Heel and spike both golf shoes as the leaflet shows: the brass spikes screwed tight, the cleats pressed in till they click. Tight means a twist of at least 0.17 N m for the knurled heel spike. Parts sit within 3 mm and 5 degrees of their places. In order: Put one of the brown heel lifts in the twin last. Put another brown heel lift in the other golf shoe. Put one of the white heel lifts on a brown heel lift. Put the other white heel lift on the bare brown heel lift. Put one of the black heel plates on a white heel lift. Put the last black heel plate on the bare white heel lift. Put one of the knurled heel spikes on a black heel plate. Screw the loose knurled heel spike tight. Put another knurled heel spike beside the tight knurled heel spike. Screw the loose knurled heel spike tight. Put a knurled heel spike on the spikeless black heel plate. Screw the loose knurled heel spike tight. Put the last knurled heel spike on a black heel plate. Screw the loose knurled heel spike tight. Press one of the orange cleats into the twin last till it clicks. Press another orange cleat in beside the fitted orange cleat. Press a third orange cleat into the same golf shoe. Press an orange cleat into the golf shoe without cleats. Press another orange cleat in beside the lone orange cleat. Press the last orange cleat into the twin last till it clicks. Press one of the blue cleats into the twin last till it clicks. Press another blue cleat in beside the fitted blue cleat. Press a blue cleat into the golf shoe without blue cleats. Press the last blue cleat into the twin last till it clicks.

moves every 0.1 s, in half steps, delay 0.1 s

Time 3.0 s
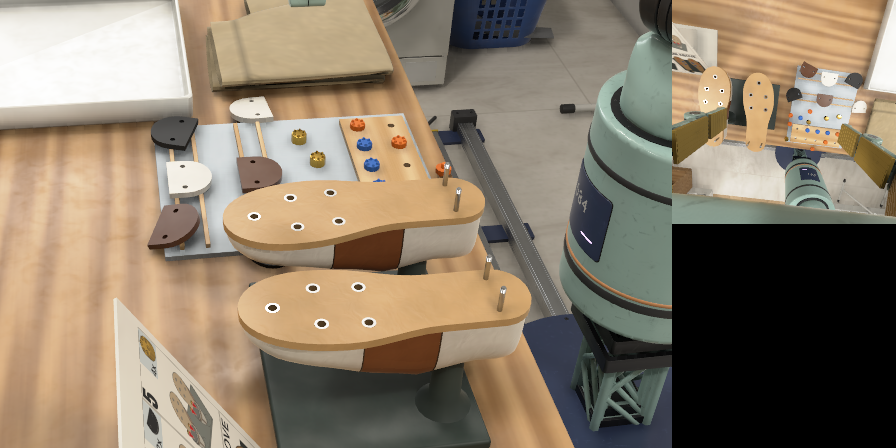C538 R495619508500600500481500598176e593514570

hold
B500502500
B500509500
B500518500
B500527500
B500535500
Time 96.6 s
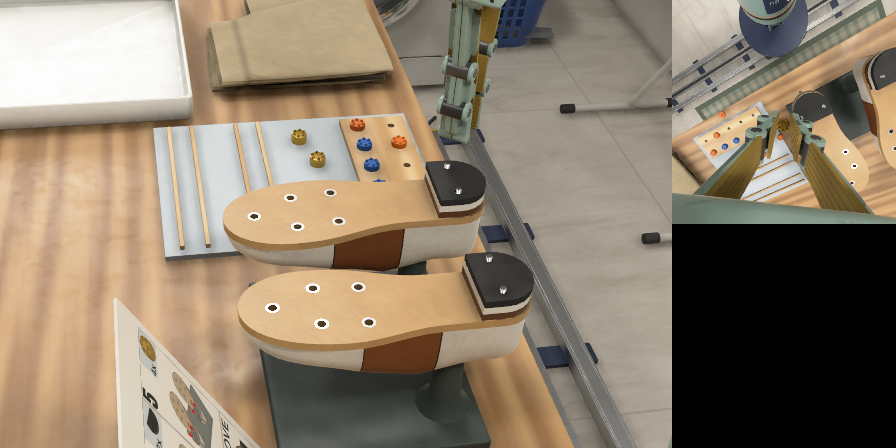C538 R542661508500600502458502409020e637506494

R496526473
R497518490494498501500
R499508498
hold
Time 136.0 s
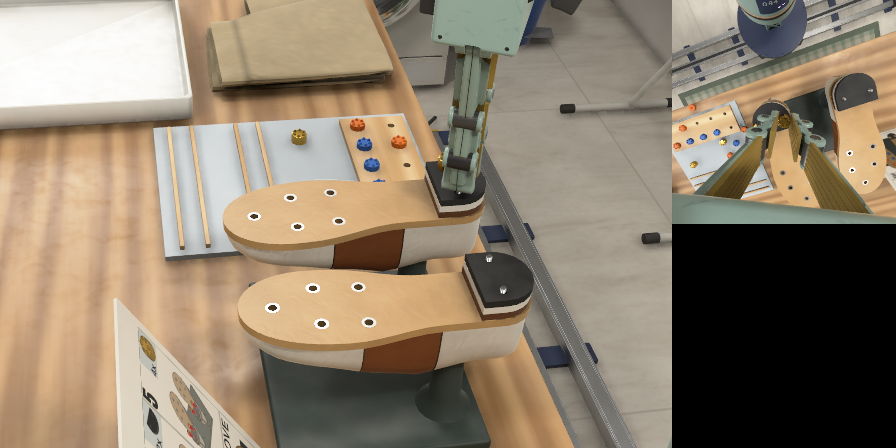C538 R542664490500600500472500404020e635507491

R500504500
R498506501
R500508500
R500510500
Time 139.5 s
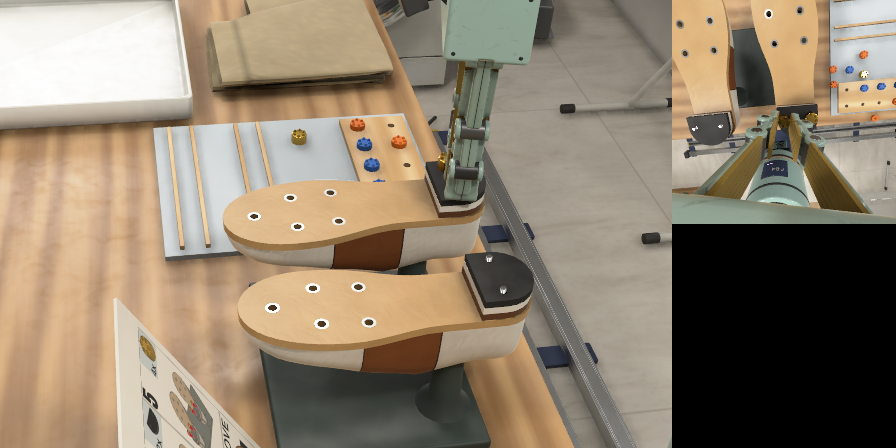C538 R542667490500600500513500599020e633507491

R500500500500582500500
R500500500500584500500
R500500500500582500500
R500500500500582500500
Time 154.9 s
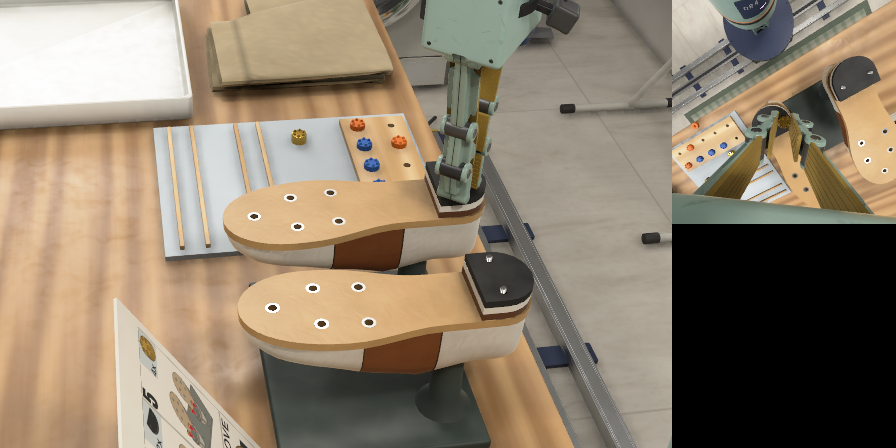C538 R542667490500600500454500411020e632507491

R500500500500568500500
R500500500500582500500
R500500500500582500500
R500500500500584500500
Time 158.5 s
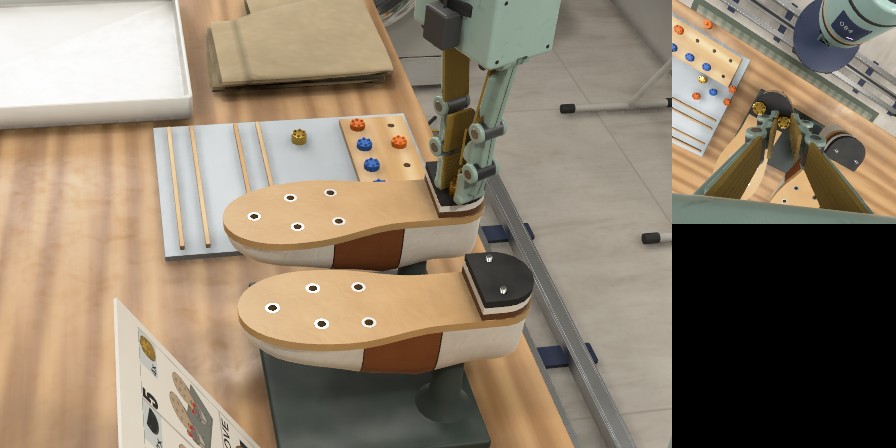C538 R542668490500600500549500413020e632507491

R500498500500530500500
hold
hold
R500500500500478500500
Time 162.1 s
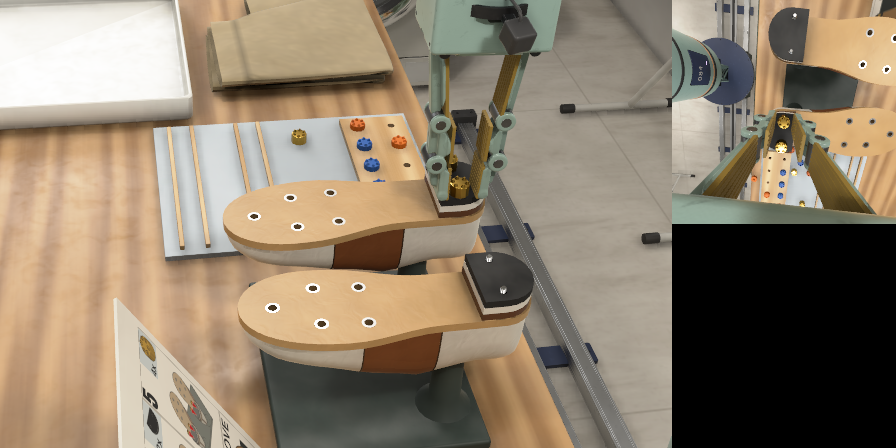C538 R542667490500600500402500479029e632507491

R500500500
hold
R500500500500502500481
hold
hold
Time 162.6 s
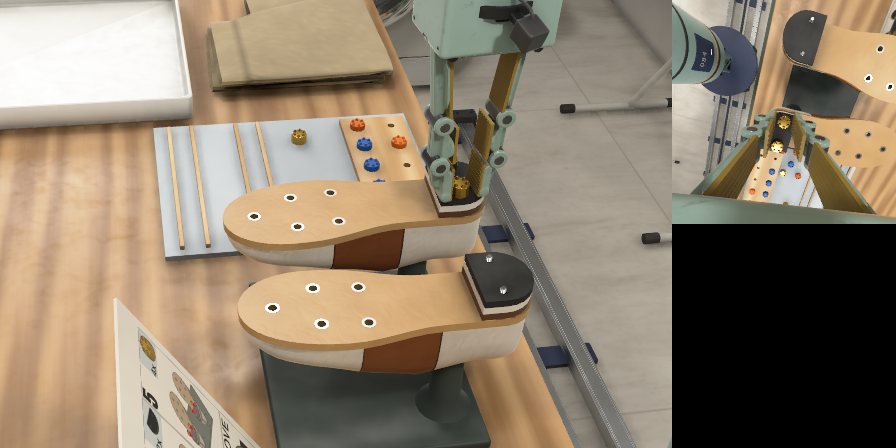C538 R542667490500600500405500470029e632507491

hold
hold
hold
hold
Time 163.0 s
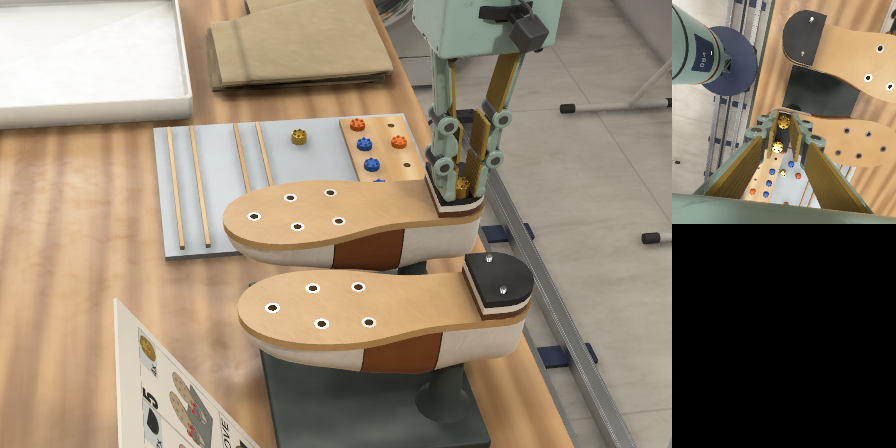C538 R542667490500600500405500470020e632507491

hold
R500500500500534500500
R500500500500570500500
R500500500500586500500
R500500500500586500500
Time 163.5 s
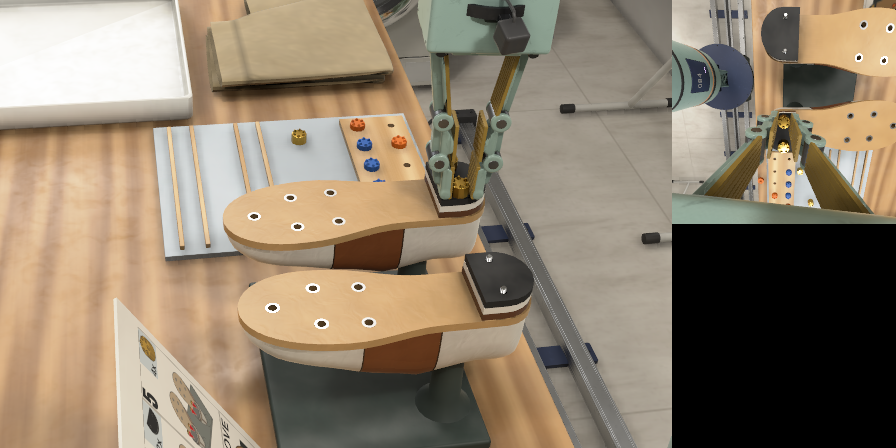C538 R542667490500600500400500502020e632507491

R500500500500586500500
R500500500500586500500
R500500500500586500500
R500500500500586500500
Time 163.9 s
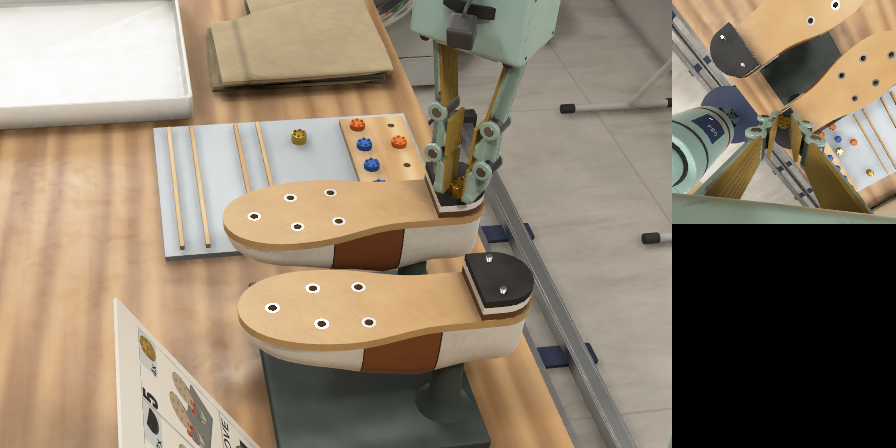C538 R542667490500600500420500560020e632507491

R500500500500586500500
R500500500500586500500
R500500500500586500500
R500500500500586500500
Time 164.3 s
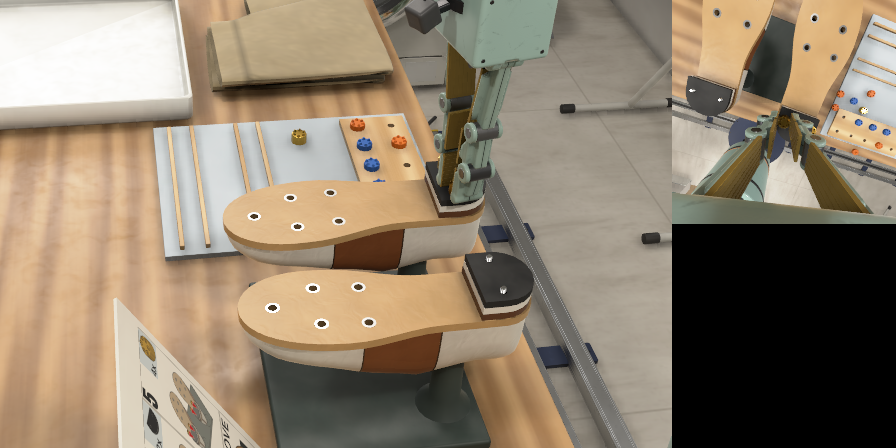C538 R542667490500600500470500595020e632507491

R500500500500586500500
R500500500500586500500
R500500500500578500500
R500500500500564500500
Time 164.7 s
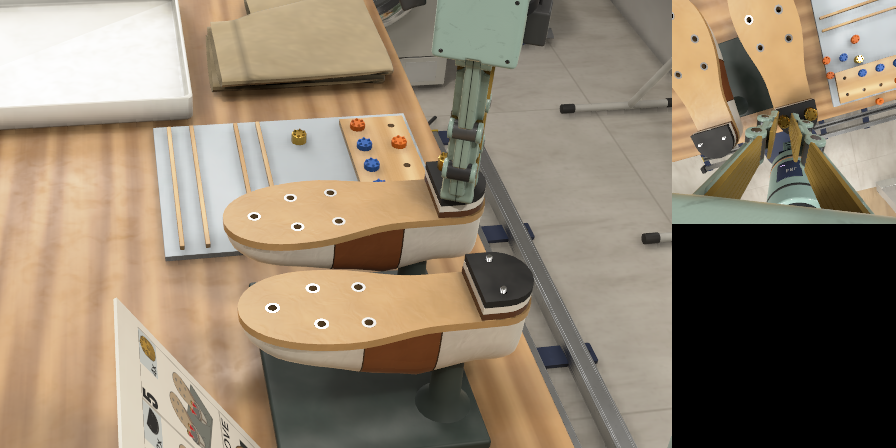C538 R542667490500600500531500595020e632507491

R500500500500554500500
R500500500500552500500
R500500500500552500500
R500500500500552500500
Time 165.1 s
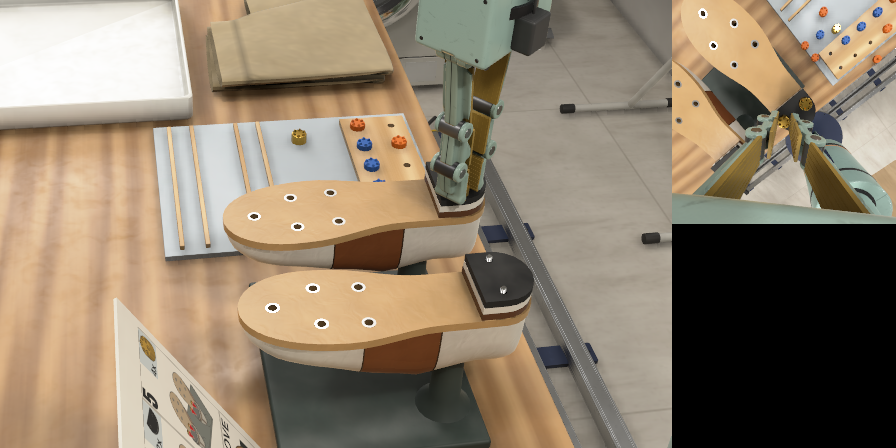C538 R542668490500600500566500575020e632507491

R500500500500554500500
R500500500500554500500
R500500500500554500500
R500500500498554501500
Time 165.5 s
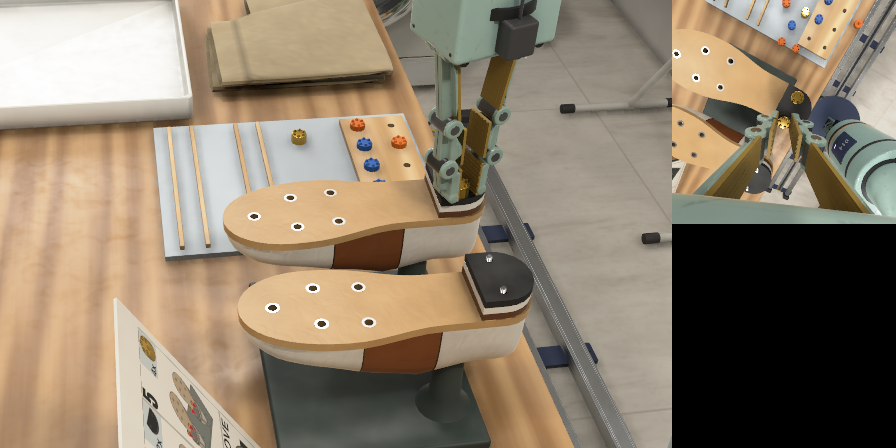C538 R542668490500600500589500546021e632507491

R500500500500552500500
R500500500500552500500
R500500500500552500500
R500500500500552500500
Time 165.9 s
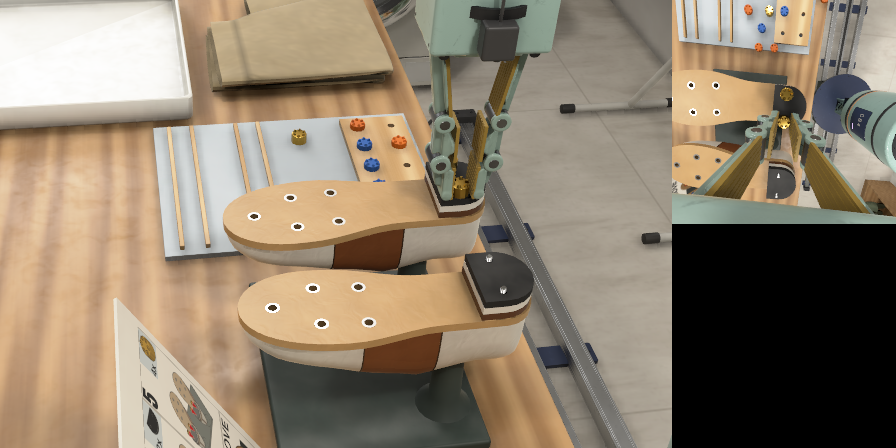C538 R542668490500600500600500510020e632507491

R500500500500554500500
R500500500500554500500
R500500500500554500500
R500500500500554500500
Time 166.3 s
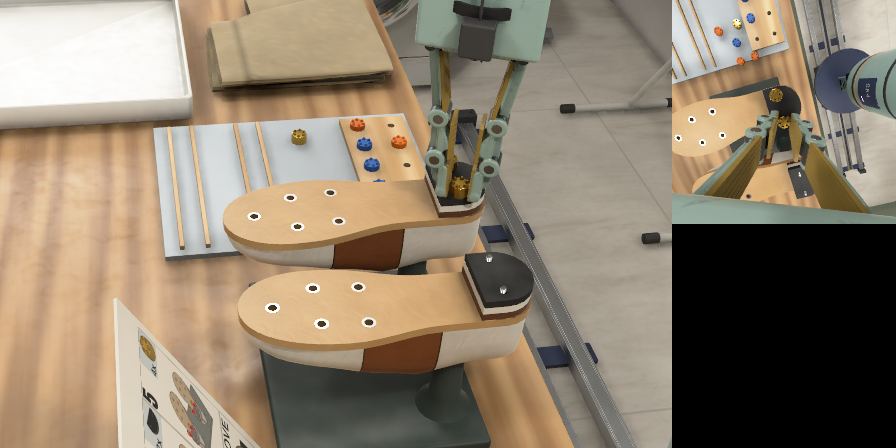C538 R542668490500600500596500473021e632507491

R500500500500542500500
hold
hold
R500500500500502500500
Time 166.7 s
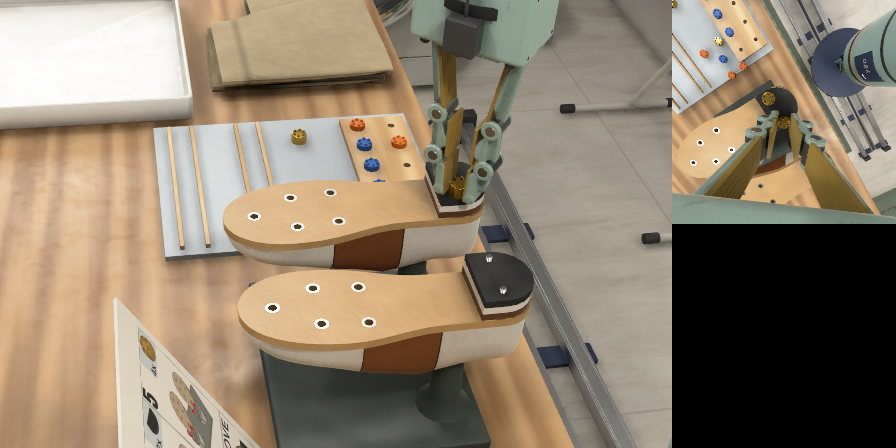C538 R542668490500600500587500451021e632507491

R500500500500516500500
R500500500500532500500
R500500500500542500500
R500500500500538500500
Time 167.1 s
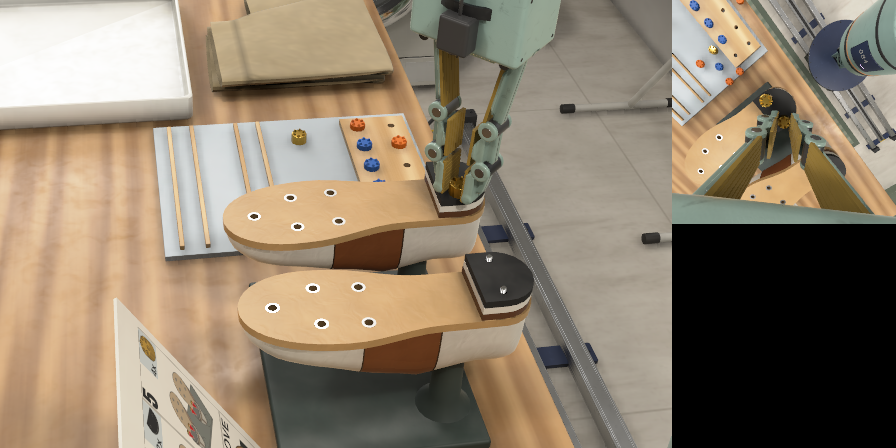C538 R542668490500600500579500439020e632507491

R500500500500524500500
hold
hold
R500500500500520500500
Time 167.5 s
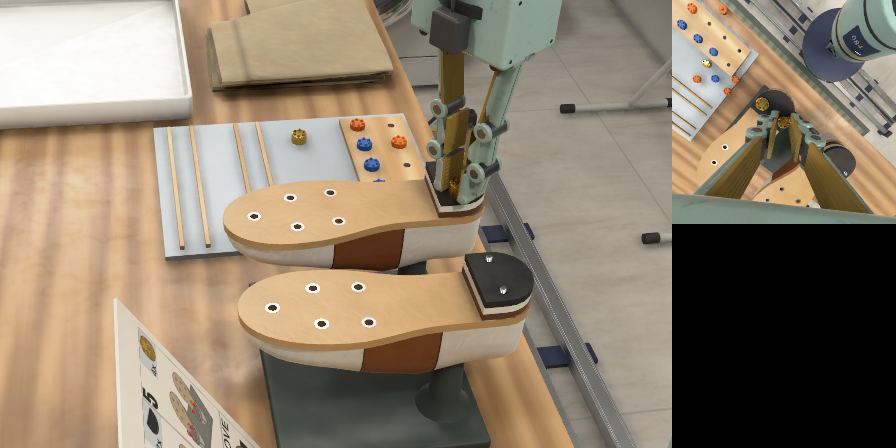C538 R542668490500600500570500429020e632507491

R500500500500536500500
R500500500500544500500
R500500500500542500500
R500500500500528500500
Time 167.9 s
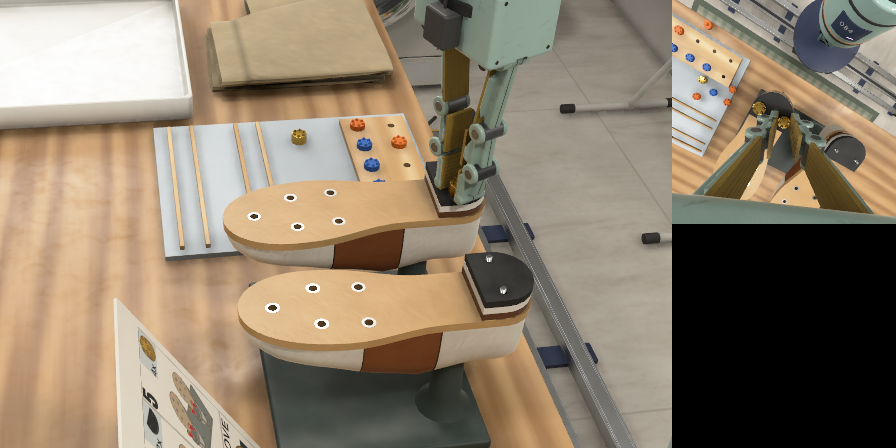C538 R542668490500600500552500415021e632507491

hold
hold
R500498500500500500512
hold
hold
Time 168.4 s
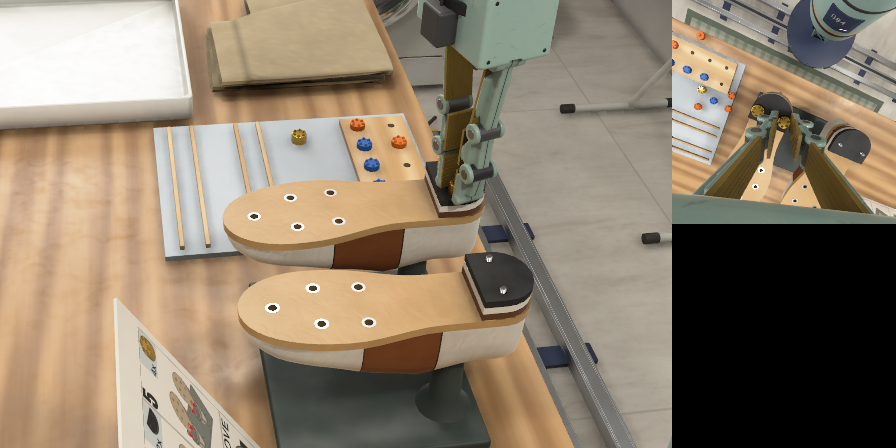C538 R542668490500600500545500411021e632507491

hold
hold
hold
R496472506500498500500
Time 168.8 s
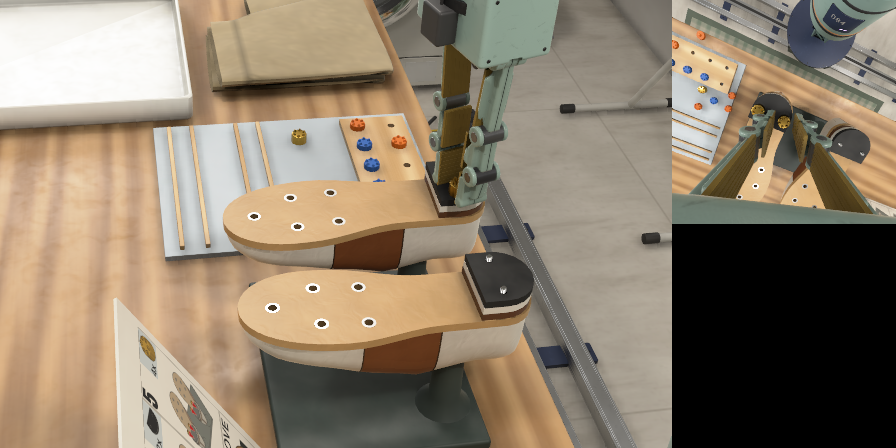C538 R542667490500600500545500411033e632507491

R492448520500490500500
R476448555500472500500
R454476588500454500500
R447502600500442500500
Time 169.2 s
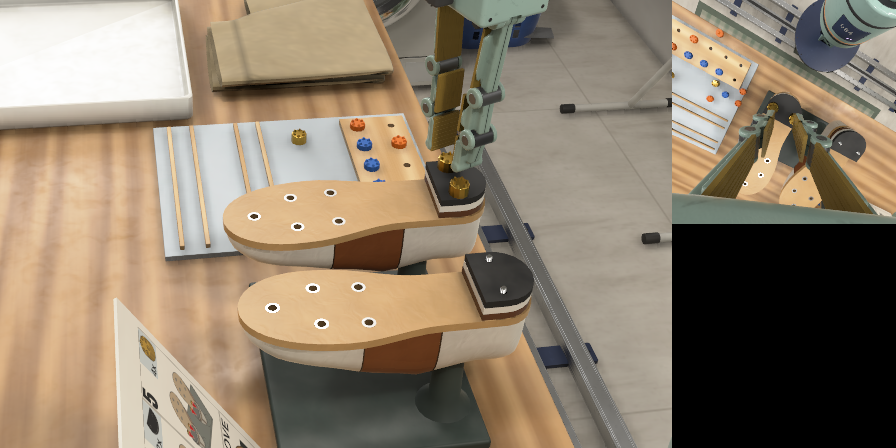C538 R538659497500600500556500417033e636507492

R453518597502438499500
R455530589504434500500
R457540584505432502500
R461542580506430504500
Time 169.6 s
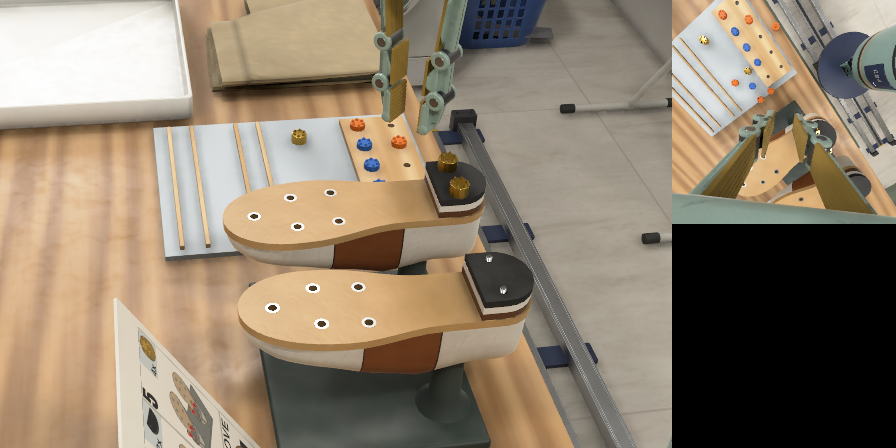C538 R528663517501600498587498451033e623509498

R462544577506430504500
R463546574505428502500
R463548574504428503500
R463548574504426503500
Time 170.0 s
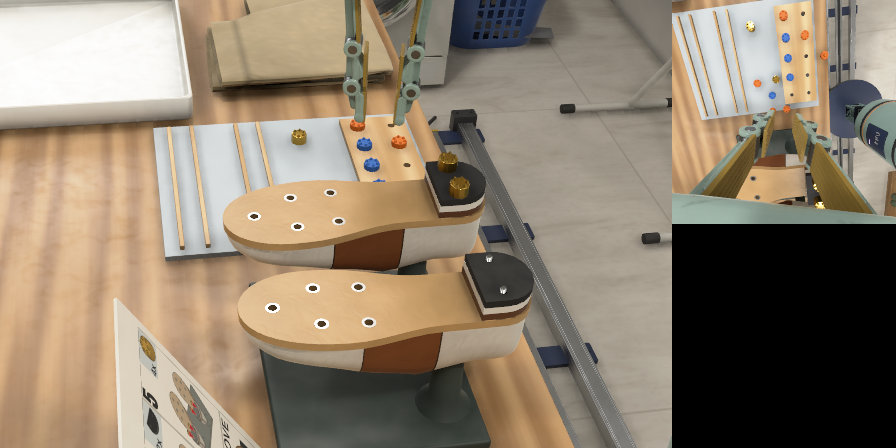C538 R521672532501600498600499499033e610513506

R464546576504426504500
R462548577504424504500
R460548580504424503500
R458552581505424502500
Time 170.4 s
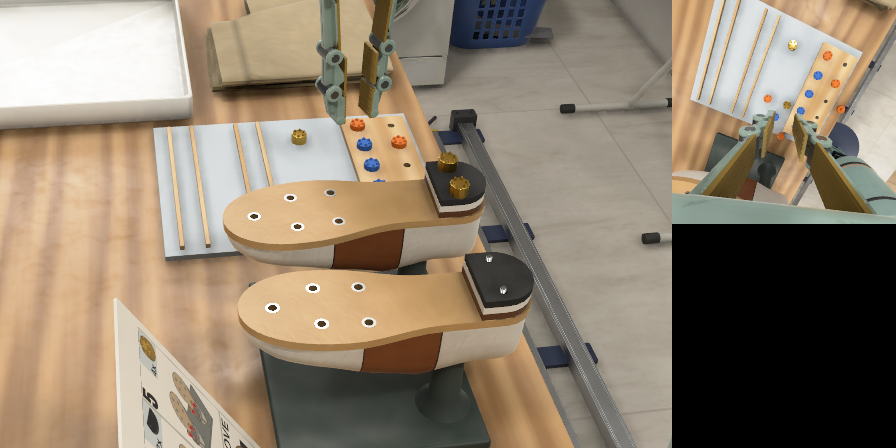C538 R513681547501600498586501550033e597518515

R457552584505426502500
R457554589504428504500
R454556592504432503500
R460556585504442503500
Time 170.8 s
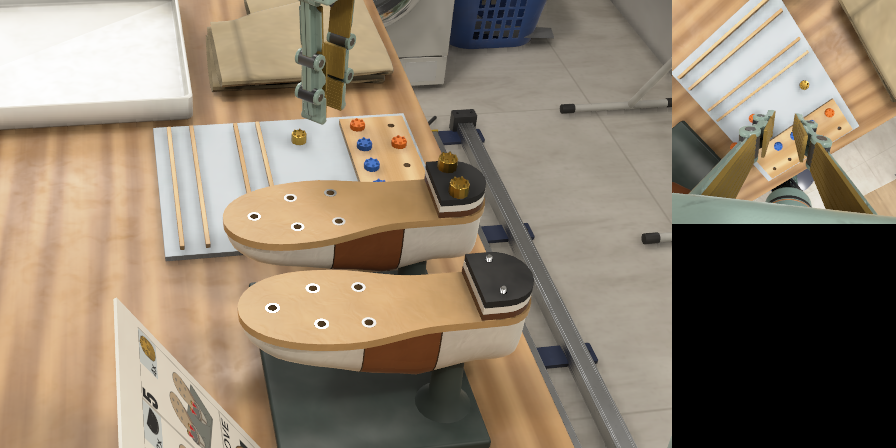C538 R504692565501600498549501587033e584527526

R465552569504456503500
R477542547504472504500
R486536530504484504500
R496526513504492503500
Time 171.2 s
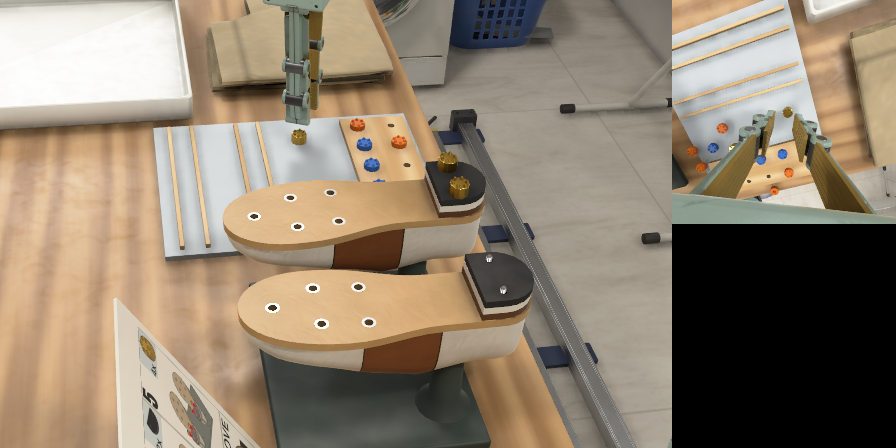C538 R498702578501600498524502597033e573536537

R498512505504496503500
hold
hold
R500514500
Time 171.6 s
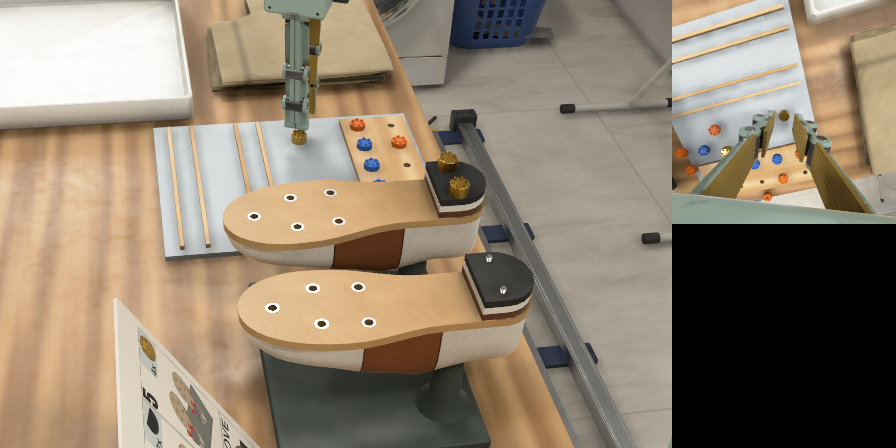C538 R498704579500600499521501598033e572537539

R500526500
R500534500
R500532500
R500526500
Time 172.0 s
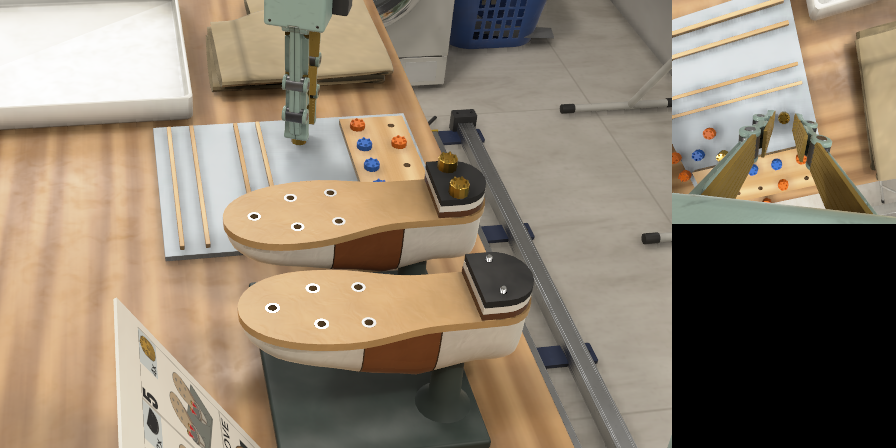C538 R498709579500600500521500598033e570539539

R500518500
R502510499
R500506500
hold
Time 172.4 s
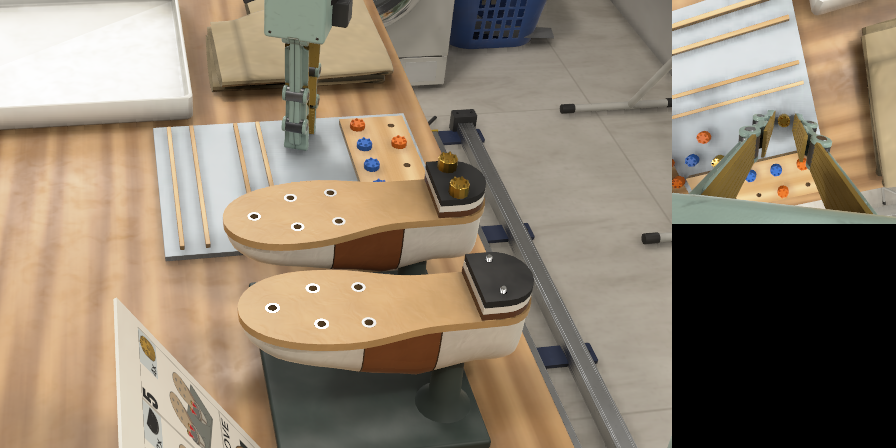C538 R498713579500600500521500598033e568541541

hold
R500500500500500500477
hold
hold
hold
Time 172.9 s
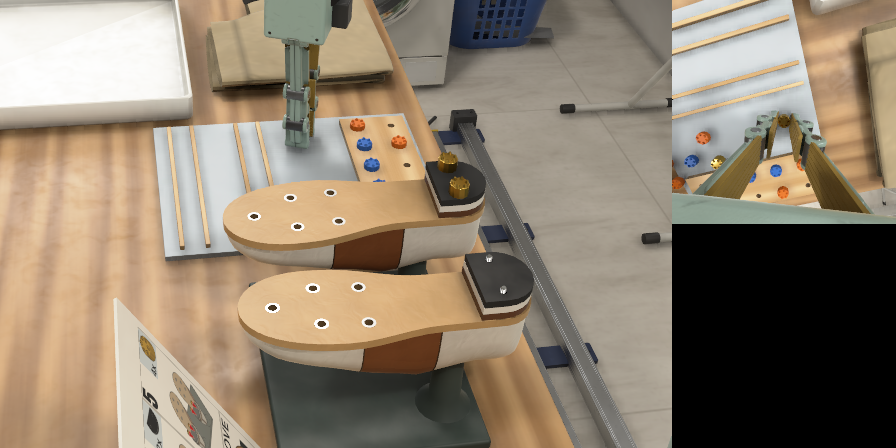C538 R498713579500600500521500598021e567541541

hold
hold
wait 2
R503472496500496500500
R506444486500490500500
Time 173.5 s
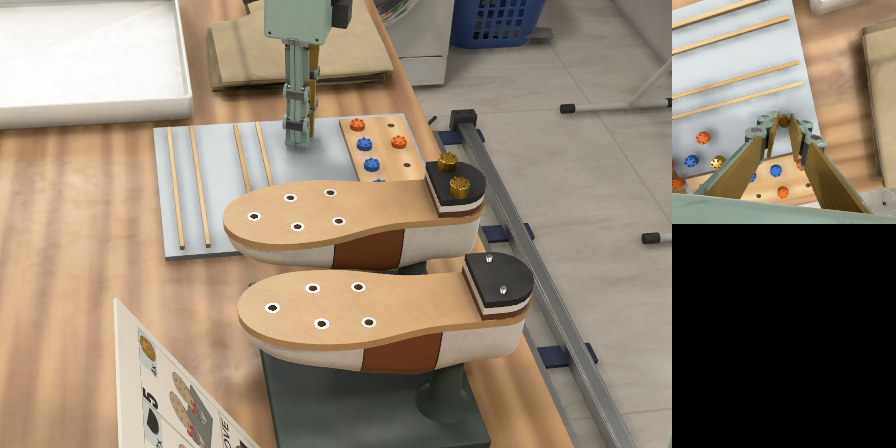C538 R498713579500600500521500598021e567541541

R518422460500472500500
R529424432502454499500
R538430410501438497500
R543434398499428498500
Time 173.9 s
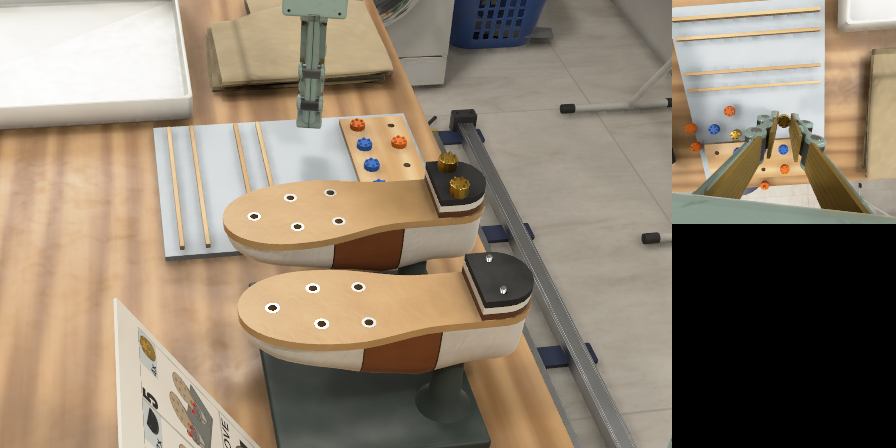C538 R502698569499600501496499600021e577532532

R543442398498420496500
R545442402496416496500
R540446406496414496500
R538448410496414496500
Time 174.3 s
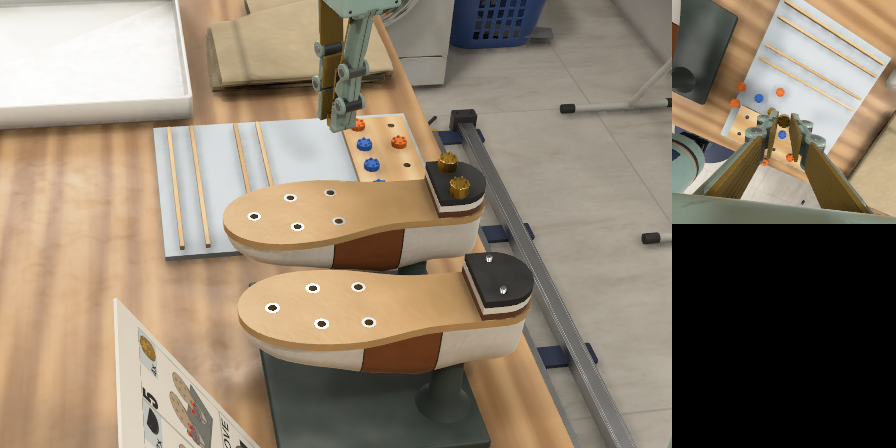C538 R511685548498600502443497582021e591521517

R535450413496414496500
R537450417497416495500
R535452418496416496500
R535452418496414497500
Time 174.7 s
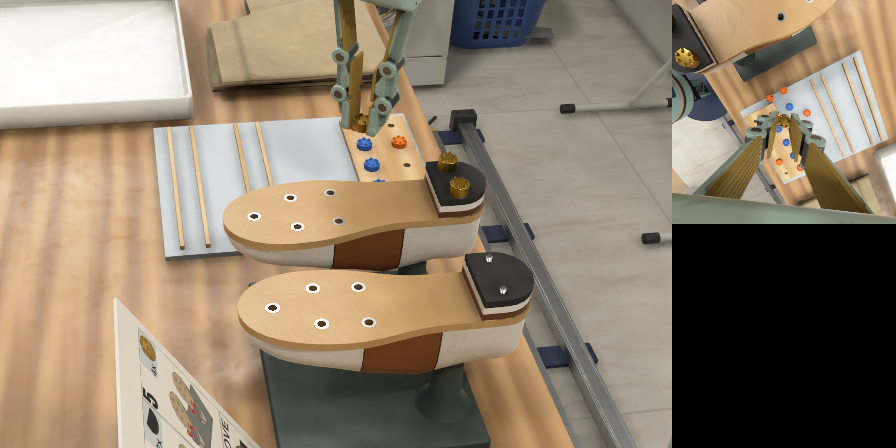C538 R518675531499600502406498534021e604515507

R533454419496414497500
R535452418496416497500
R536454415496416496500
R537458412496414496500
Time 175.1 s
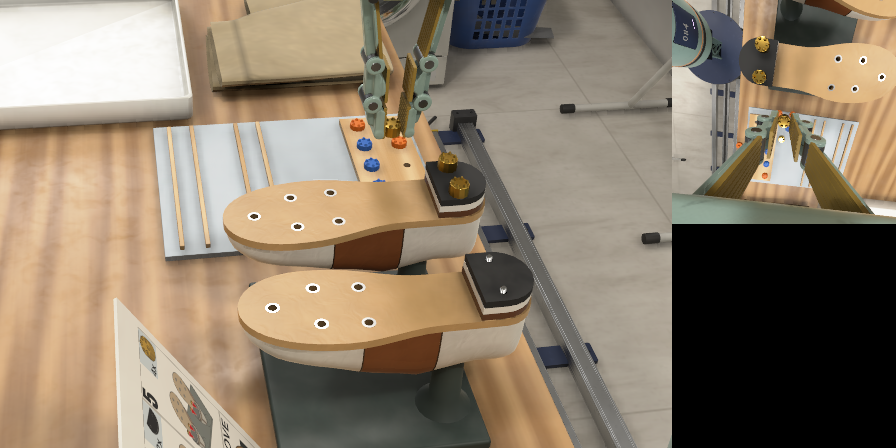C538 R525665514498600502404499474021e618510498

R538468405496414497500
R541480399496416497500
R546494390496416496500
R548502385496416496500
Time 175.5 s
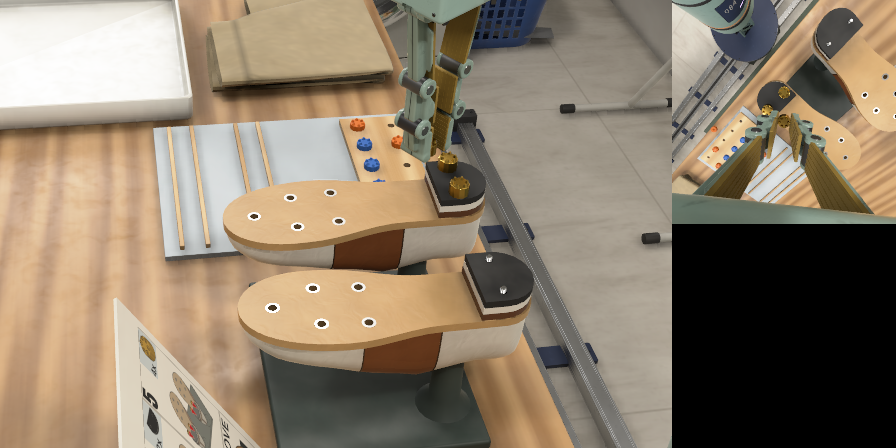C538 R534659494499600503436501423021e631507492

R547508387494424496500
R546510394494436496500
R538512410492450497500
R530514427491464496500
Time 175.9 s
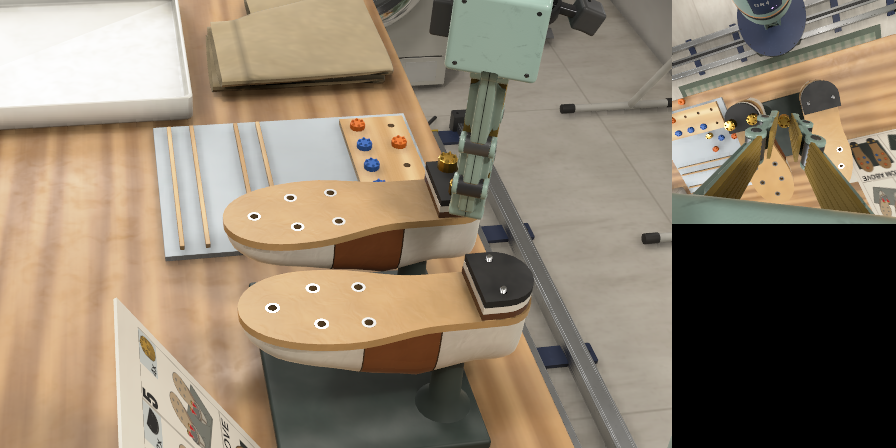C538 R543661472499600504482503402021e637506488

R521518452492478497500
R512520470494488496500
R504514487
hold
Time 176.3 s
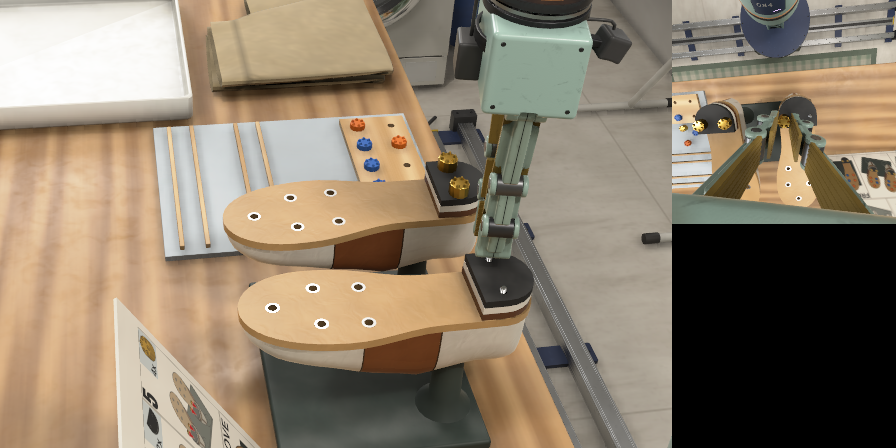C538 R547664462500600501497501400021e637507486

R500500500
R500500500
hold
R500504500
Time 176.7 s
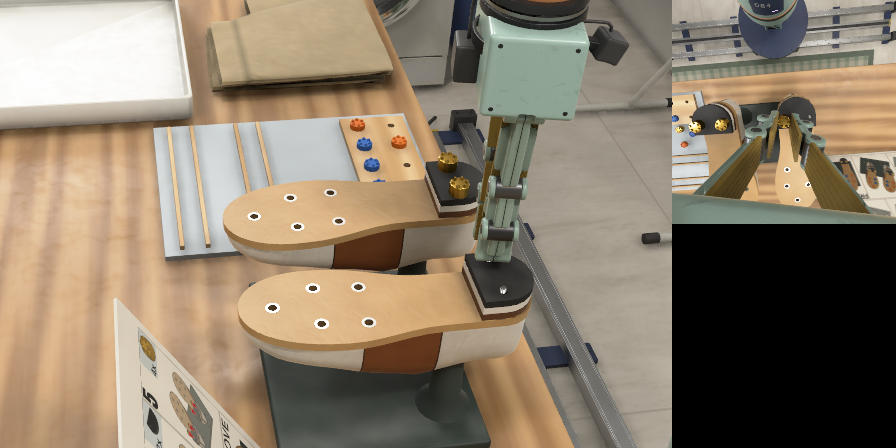C538 R547664462500600500497500400021e636507486

R498506501
R497508499
R497508499
R500510500
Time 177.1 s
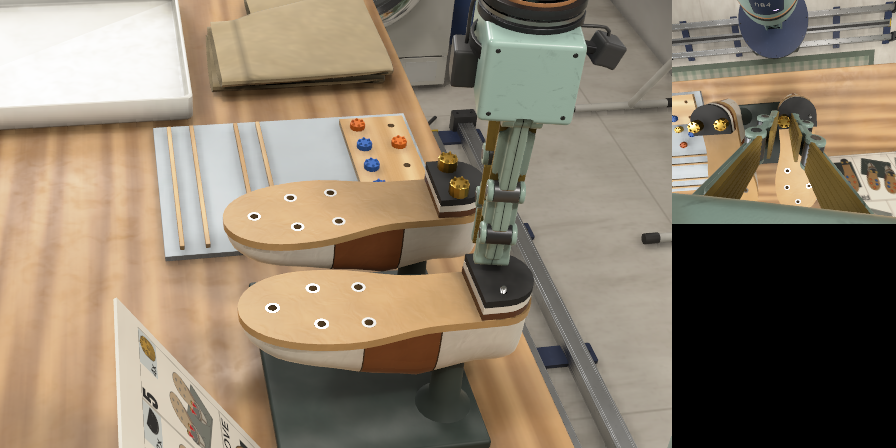C538 R547666462500600500497500400021e635507486

R500510500
R500506500
R500500500
hold
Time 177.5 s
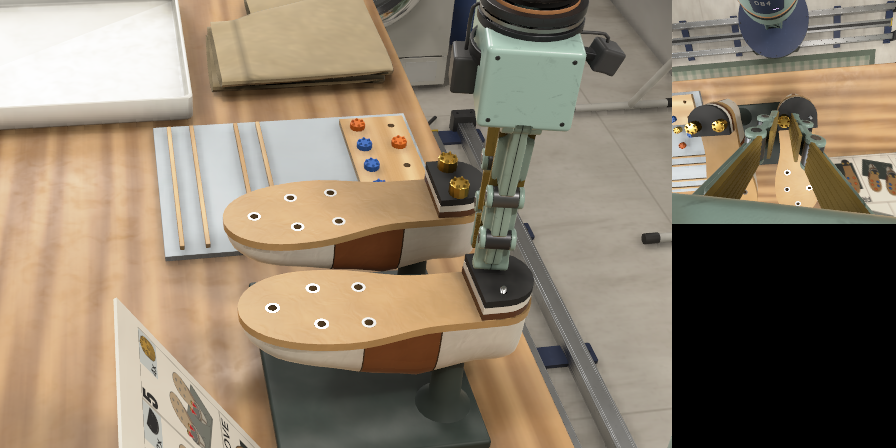C538 R547667462500600500497500400021e634507486

hold
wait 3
R500500500500534500500
R500500500500568500500
R500500500500586500500
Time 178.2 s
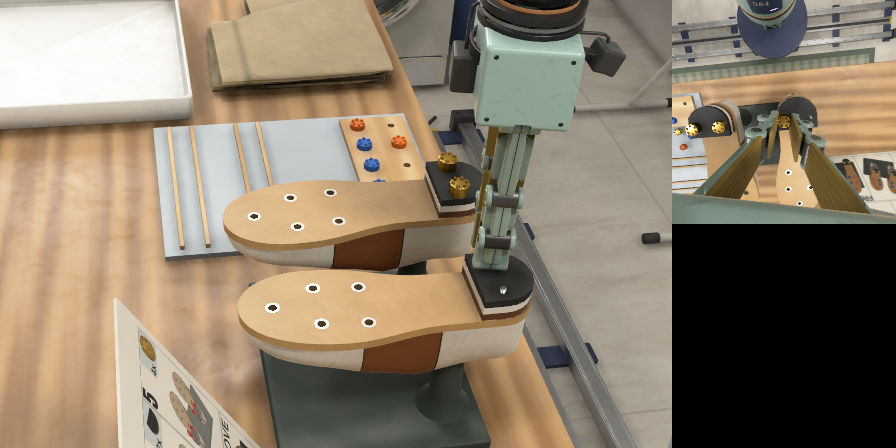C538 R547667462500600500488500401021e634507486

R501500502500586500500
R501500502500586500500
R501500502500586500500
R500500500500586500500
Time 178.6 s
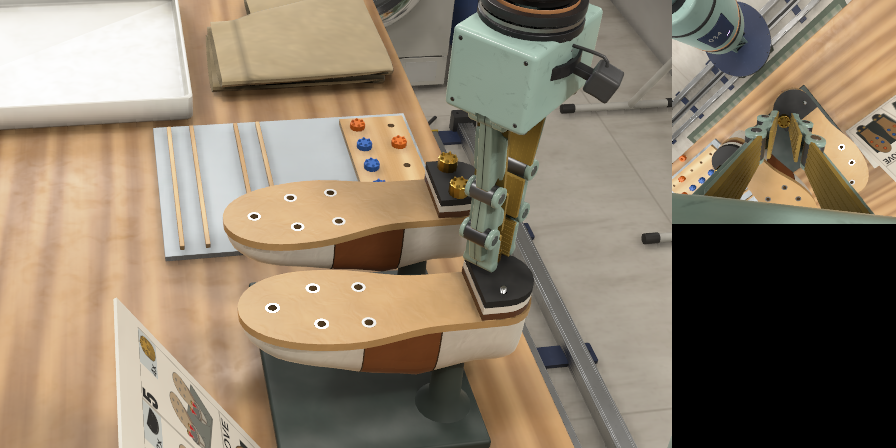C538 R547667462500600500433500426021e635507486

R500500500500584500500
R500500500500584500500
R500500500500584500500
R500500500500582500500
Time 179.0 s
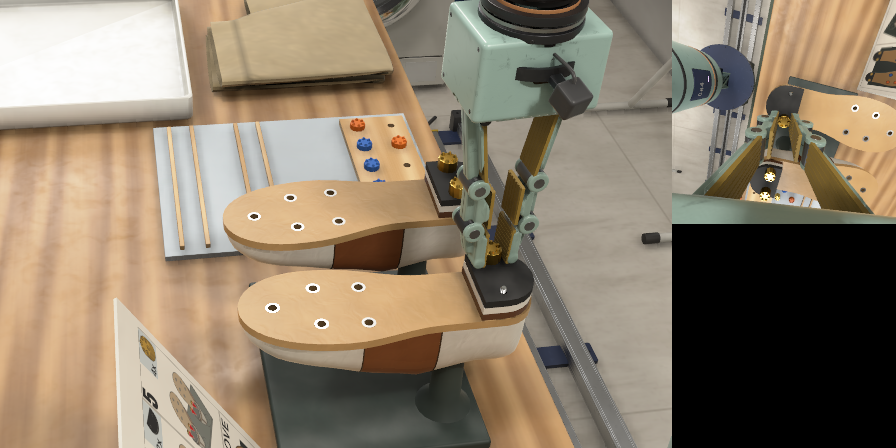C538 R547667463500600500402500479021e635507486

R500500500500582500500
R500500500500584500500
R500500500500584500500
R500500500500584500500
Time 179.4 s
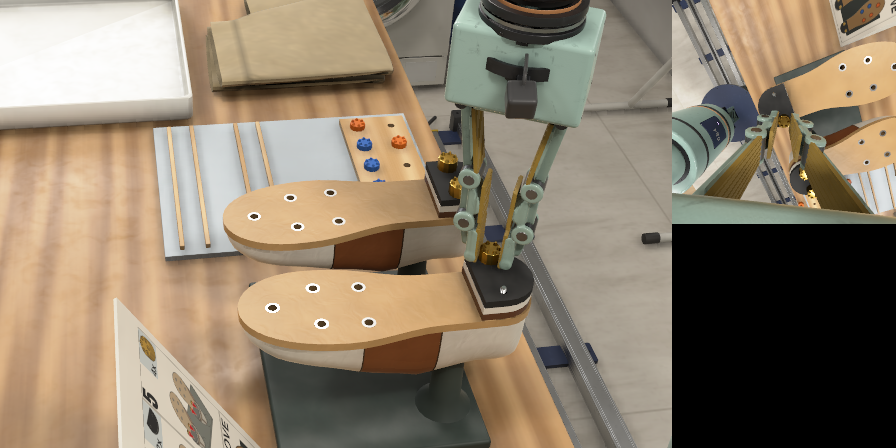C538 R547667463500600500408500538021e635507486

R502500499500582500500
R502500499500582500500
R500500500500582500500
R500500500500582500500
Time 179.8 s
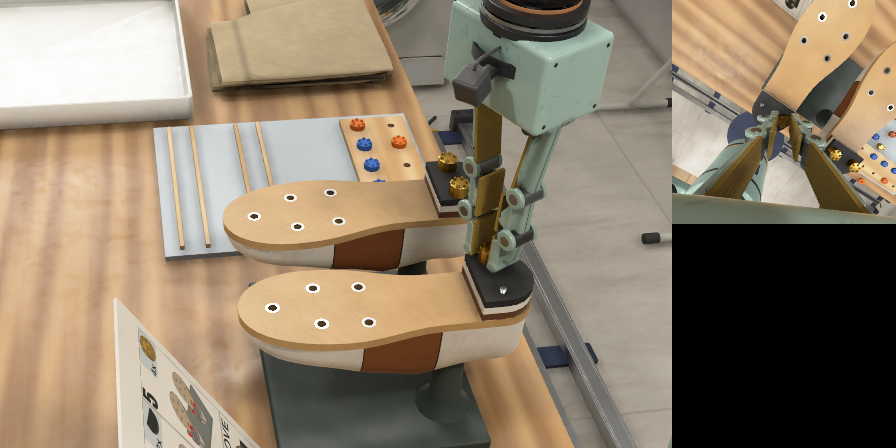C538 R547667462500600500446500584021e635507486

R500500500500584500500
R500500500500584500500
R500500500500582500500
R500500500500582500500
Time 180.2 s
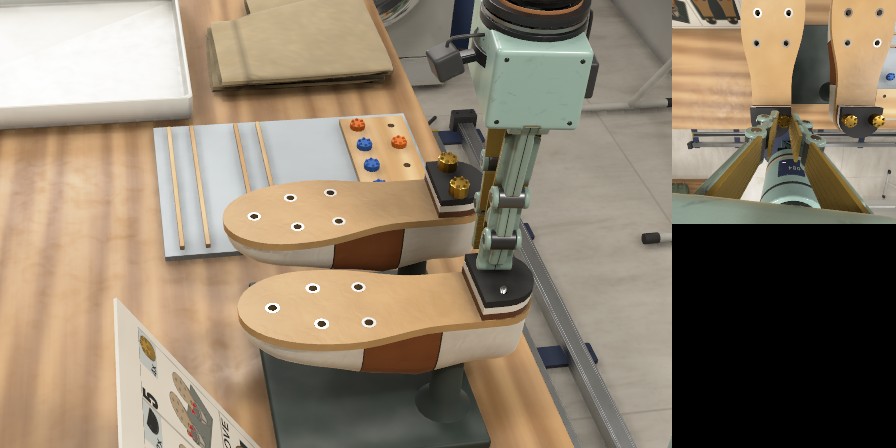C538 R547667462500600500503500600021e635507486

R500500500500584500500
R500500500500584500500
R500500500500582500500
R500500500500582500500
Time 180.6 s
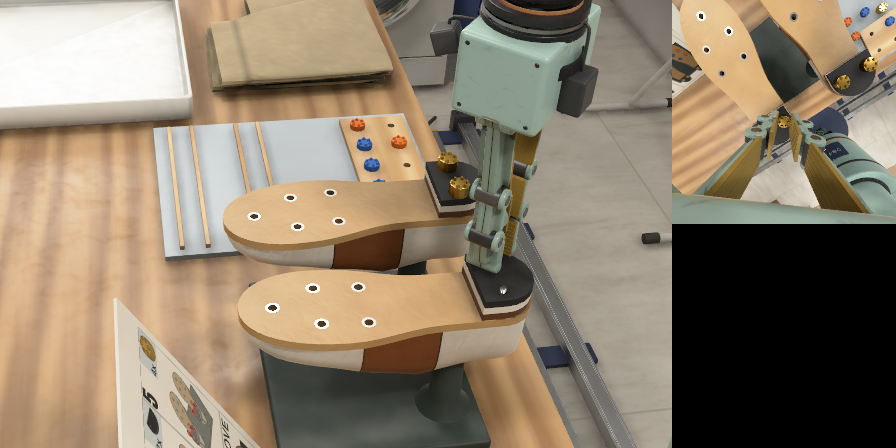C538 R547667462500600500559500581021e635507486

R500500500500584500500
R500500500500584500500
R500500500500584500500
R500500500500584500500
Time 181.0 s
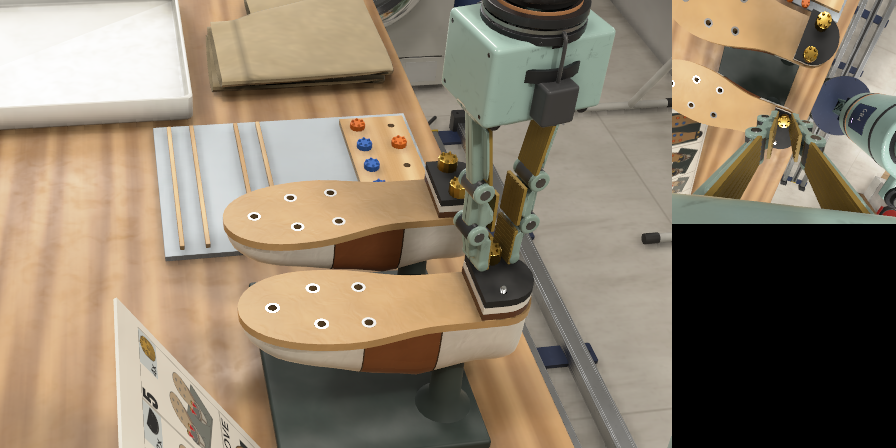C538 R547667462500600500594500533021e635507486

R500500500500586500500
R500500500500586500500
R500500500500586500500
R498500501500586500500
